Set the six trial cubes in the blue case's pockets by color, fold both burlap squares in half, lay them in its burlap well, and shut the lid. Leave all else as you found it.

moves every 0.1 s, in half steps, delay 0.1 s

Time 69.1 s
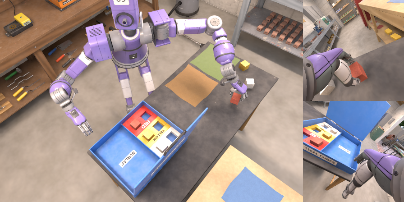C556 R392778402500600500566500425096t515488623i521606624m504606625r487607622e353768477 L620800454500600500413500549045t515484624i524424625m506424625r490458557e583728536

L425448489500504502500t502476495i499512498m500512497r500499499
L401476483499506504500t502473494i499513498m500514496
L391492482499506504500t502472493i498514497
L388500481499506504500
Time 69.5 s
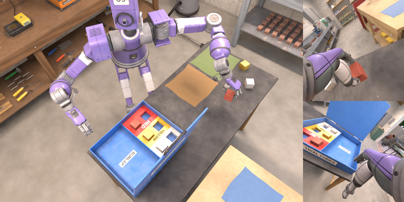C556 R392778402500600500566500425096t515488623i521606624m504606625r487607622e353768477 L604790452499600500414499551044t515483624i524424625m506424625r490457555e583727540

L388500481
L388498481499504504500e504492462
L389500484501506504500e503488454
L390498482499508504500t502473494e500488445
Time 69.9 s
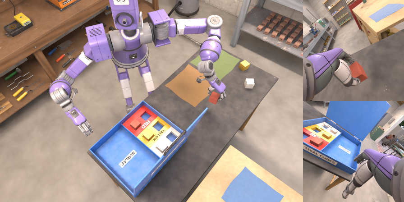C556 R392778402500600500566500425096t515488623i521606624m504606625r487607622e353768477 L580790449497600499416498554044t515483624i523424625m506424625r490457555e583726535

L389500484
L387498483499506504500
L385500483501506504500t502475494i499513498m499513496
L388500481501506504500e485490411
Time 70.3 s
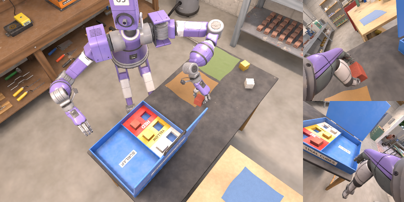C556 R392778402500600500566500425096t515488623i521606624m504606625r487607622e353769476 L557790445495600499418496558044t515484624i523424625m506424625r490457555e583725522

L390498482499506504500
L388498481500506502500i499512498
L389498484500506502500t502476495
L389500484499506504500e452500402
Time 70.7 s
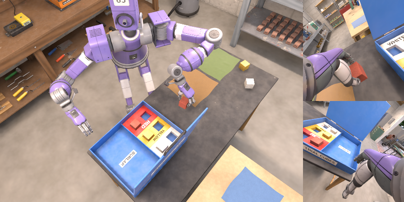C556 R392778402500600500566500425096t515488623i521606624m504606625r487607622e353769476 L534790442493600499421495561044t515483624i523424626m506424625r490457555e578724503

L389498484499506504500e442500402
L390498482499506504500e435500405
L389500484501506504500e428506410
L388498481499506504500e420508415
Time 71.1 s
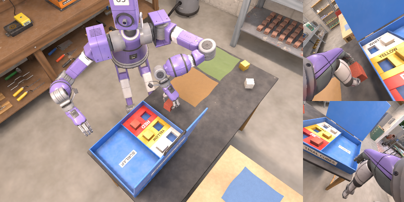C556 R392778402500600500566500425096t515488623i521606624m504606625r487607622e353769476 L510790438491600499423494564044t515484624i523424626m506424625r490457555e566724482

L388500481499506504500e414510423
L391504482499506504500t501475495e413512432
L395510484499506504500e412520442
L417524488500504502500e428522457
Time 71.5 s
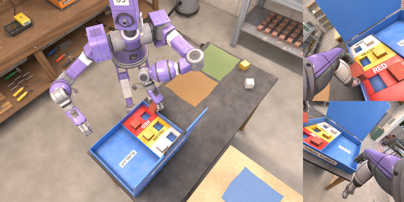C556 R392778402500600500566500425096t515488623i521606624m504606625r487607622e353769476 L487791435489599500426492567044t515484624i523424626m506424625r490457555e549726466

L447540492500502502500
L472552496500502502500
L488546498
L496530499
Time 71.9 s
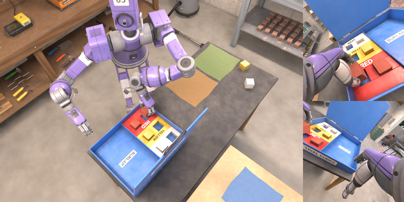C556 R392778402500600500566500425096t515488623i521606624m504606625r487607622e353769476 L477799433488599500427491568044t515484625i523424626m506424625r490457555e537732459

hold
hold
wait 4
L498506502
L498514502498502500500
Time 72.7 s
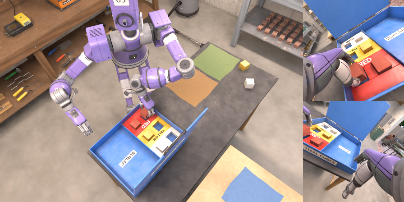C556 R392778402500600500566500425096t515488623i521606624m504606625r487607622e353769476 L476802433488599500428491568044t515484625i523424626m506424625r490457555e536735459

L498514502
L500508500
L506502501
L510500499
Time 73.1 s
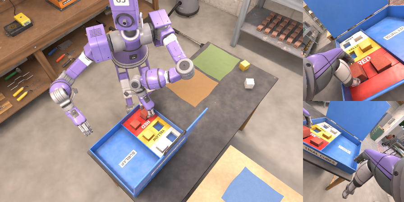C556 R392778402500600500566500425096t515488623i521606624m504606625r487607622e353769476 L476805434488599499428492569044t515484625i523424626m506424625r490457555e536736459

L508504499
L502512500500500498500
L496520499501500492500e479504493
L492524499502500486500e464506486
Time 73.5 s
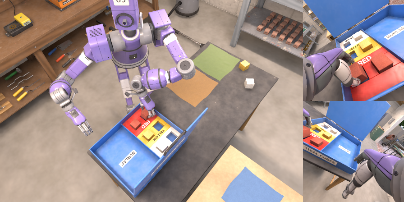C556 R392778402500600500566500425096t515488623i521606624m504606625r487607622e353769476 L477806434488599499428492569044t515484625i523425626m506425625r490457555e537737460

L490524499501500482500e456510485
L490522501500498484500e457516488
L494510501499500490500e473506492
Le488500496
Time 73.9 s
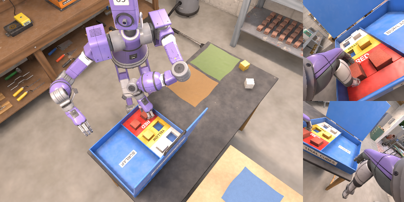C556 R392778402500600500566500425096t515488623i521606624m504606625r487607622e353769476 L476811433498600500428499569044t515484625i523425626m506425625r490457555e529739457

hold
L500502500t501474494m500512497
Lt500480496i500509499m500509498
Lt500493499i500503499m500503499
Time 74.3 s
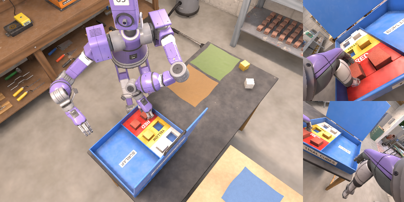C556 R392778402500600500566500425096t515488623i521606624m504606625r487607622e353769476 L475811433500600500428500569044t515484625i523425626m506425625r490457555e527739457

Lt500501500i500499500m499500500
Lt500502500m500499500
Lt500502500i500498500m500499500
Lt500502500i500498500m500498500
Lt500505500i500495500m500494500r500501502
Lt500507500i500492500m500491500r500501505
Lt500505500m501493500r500502507
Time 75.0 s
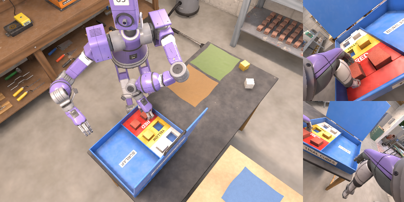C556 R392778402500600500566500425096t515488623i521606624m504606625r487607622e353769476 L475811434500600500428500569053t515488625i524420626m505421625r490457556e528739457

Lr500502506
Lr500501505
hold
Lr500500502
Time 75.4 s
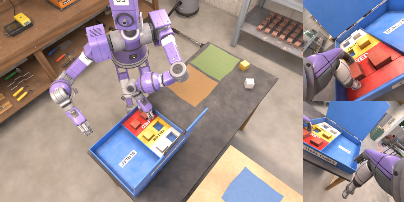C556 R392778402500600500566500425096t515488623i521606624m504606625r487607622e353769476 L475811434500600500428500569064t515493625i524414626m506414625r490460563e527739457

hold
Lr500500501
L500496500
L500474500
L500446500
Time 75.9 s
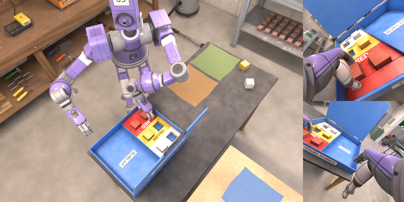C556 R392778402500600500566500425096t515488623i521606624m504606625r487607622e353769476 L475811434500600500428500569064t515493624i524414626m506414625r490460566e528739457

L506420503500498500500e512450498
L517412507t500501500i500499500m500499500
L550438516500494500500
L585478529500490500500e568456530
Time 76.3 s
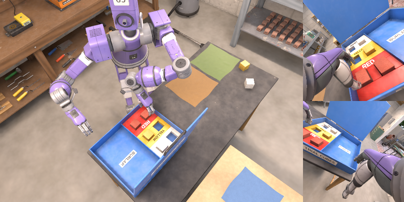C556 R392778402500600500566500425096t515488623i521606624m504606625r487607622e353769476 L478795434500600499427501569065t515494625i524413626m506413625r490460566e531730457

L606498536500486500500e575438539
L610500537502486500500e580444548
L608502536502486498500e586474557
L604500536502486498500e585490565
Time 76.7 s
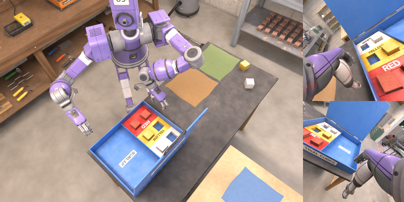C556 R392779402500600500566500425096t515488623i521606624m504606625r487607622e353769477 L499794441500600500421500562066t515494625i524413626m506413625r490460566e546720465

L608498534500486500500e582488577
L606502536500486500500e580490585
L606500536500486500500e580504599
L606500536500486498500
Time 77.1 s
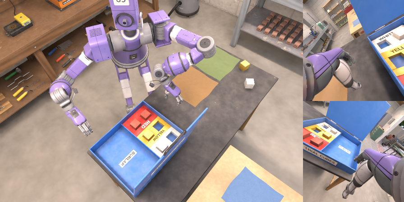C556 R392778402500600500566500425096t515488623i521606624m504606625r487607622e353769476 L521794449499600499415500553066t515494625i524413626m506413625r490460566e564718480

L608500536500486498500
L606500536500486498500
L606500536500486500500
L606500536500486500500
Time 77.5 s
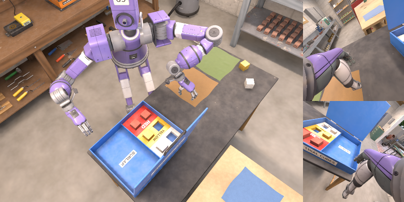C556 R392778402500600500566500425096t515488623i521606624m504606625r487607622e353769477 L544794456500600500411500545066t515494625i524413626m506413625r490460566e578720504

L606500536500486498500
L606500534500486498500
L606500536500486500500
L608500536500486500500
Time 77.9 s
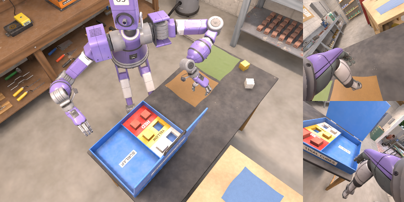C556 R392778402500600500566500425096t515488623i521606624m504606625r487607622e353769477 L566794463500600500407500536066t515494625i524413626m506413625r490460566e583724529

L608500536500486498500
L608500536500486498500
L606500536500488500500
L604500536500488500500
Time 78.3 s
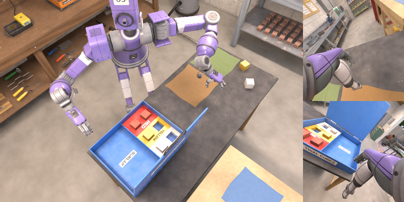C556 R392778402500600500566500425096t515488623i521606624m504606625r487607622e353769477 L588794470500600500404500526066t515494625i524413626m506413625r490460566e582728548

L604500536500486498500e486514536
L606500534500486498500
L606498534498486500500
L606498536500486500500
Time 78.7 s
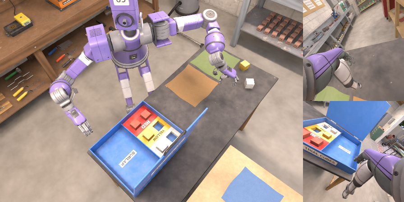C556 R392778402500600500566500425096t515488623i521606624m504606625r487607622e353769476 L610794477500600500402500517066t515494625i524413626m506413625r490460566e579731556

L606500536500486498500
L606500534500486498500
L608500536500486498500
L602500533500488498500
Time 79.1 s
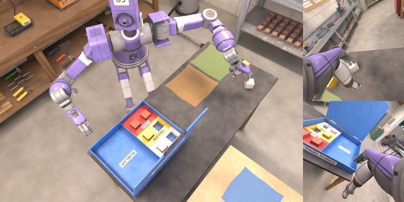C556 R392778402500600500566500425096t515488623i521606624m504606625r487607622e353769476 L633794485499600500400499507066t515494625i524413626m506413625r490460566e579730556

L594510532500488498500
L581520526500490498500
L554534516500494498500
L525540506498496498500
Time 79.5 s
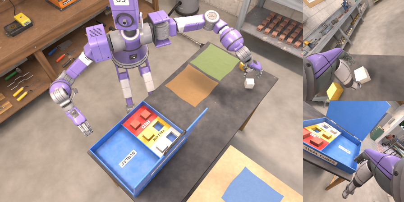C556 R392778402500600500566500425096t515488623i521606624m504606625r487607622e353769476 L651796491500600501400500499066t515494625i524413626m506413625r490460566e581729550

L508528501
L500510500500500500500
hold
hold
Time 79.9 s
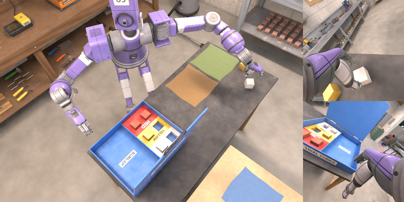C556 R392778402500600500566500425096t515488623i521606624m504606625r487607622e353769476 L653801492500600500400500498066t515494625i524413626m506413625r490460566e582729546

hold
L500500500
L500502500
L500514498500510500500
L500526498500518500500
L500536498500518500500
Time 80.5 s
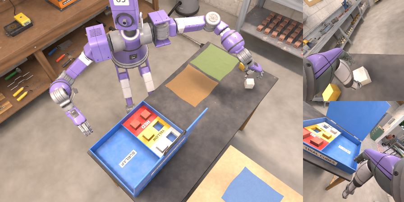C556 R392778402500600500566500425096t515488623i521606624m504606625r487607622e353769476 L653802491500600500400500501066t515494625i524413626m506413625r490460566e582729546

L498542500500512500500
L500542500500506500500
L500536500
L500522500
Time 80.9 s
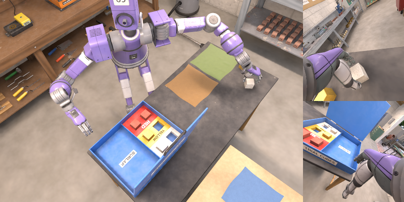C556 R392778402500600500566500425096t515488623i521606624m504606625r487607622e353769476 L653810491500600501401500511066t515494625i524413626m506413625r490460566e582730544

hold
hold
Lt500498500i500502500m500503500
Lt500492500i500508500m500508500
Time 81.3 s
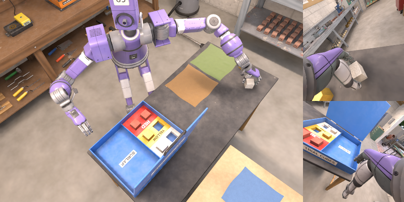C556 R392778402500600500566500425096t515488623i521606624m504606625r487607622e353769476 L653813491500600500401500511066t515494625i524413626m506413625r490460566e582730543

Lt500488500i500511500m500512500
Lt500489500i500511500m500512500
Lt500491500i500505500m500505500
Lt501495499i500503499m500503499
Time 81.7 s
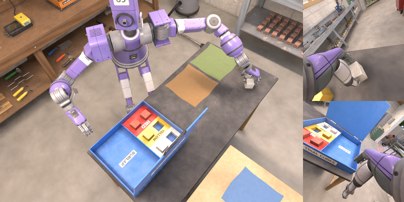C556 R392778402500600500566500425096t515488623i521606624m504606625r487607622e353769476 L653813491500600500401500511047t515485625i524423626m506423626r490460566e582730543

Lt502479496i499510498m499510497r500500498
Lt503465490i498518496m499518494r500500497
Lt504461487i498520495m499520493
Lt503460487i498522495m500521493r500500497
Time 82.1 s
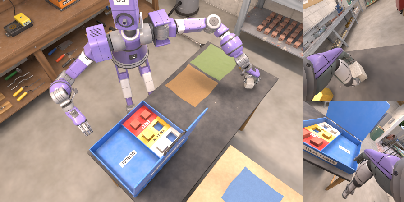C556 R392778402500600500566500425096t515488623i521606624m504606625r487607622e353769476 L653813491500600500401500511044t515483624i524424625m506424625r490460564e582730543

Lt503463488i498521495m500520493r500500497
Lt502466490i498519496m499519494
Lt502470492i498517497m499517495r500499497
L500494498t502476494i499514497m499514496
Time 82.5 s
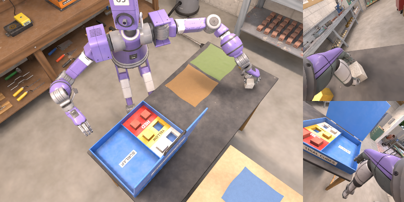C556 R392778402500600500566500425096t515488623i521606624m504606625r487607622e353769476 L653813491500600500401500511044t515483624i524424625m506424625r490459560e582730543

L500472498t502478495i499513498m500513497r500499497
L500442500t501480496i499511498m500511497r500499497
L498414502t501481496
L492398497500502500500r500499499
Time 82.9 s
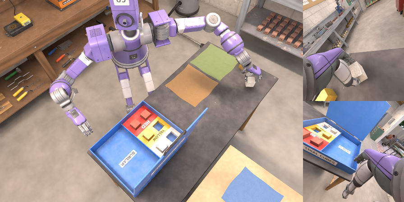C556 R392778402500600500566500425096t515488623i521606624m504606625r487607622e353769476 L653805491500600500401500510045t515484624i524424625m506424626r490458557e582730546

L466416481500506500500t501478496m500512497
L437442462498508500500t502474494i499513497m499513496
L415472449498510500500t502471493i499514497m499515495
L405488443498512500500
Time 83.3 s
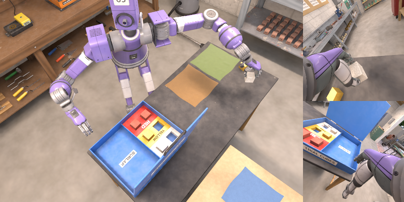C556 R392778402500600500566500425096t515488623i521606624m504606625r487607622e353769476 L644790486500600499401501515044t514484624i524425625m506424625r490457556e580729553

L401498443498514500500t503470493
L401500443498514500500
L401500443498512500500
L401498443498512500500t502472493m500514496
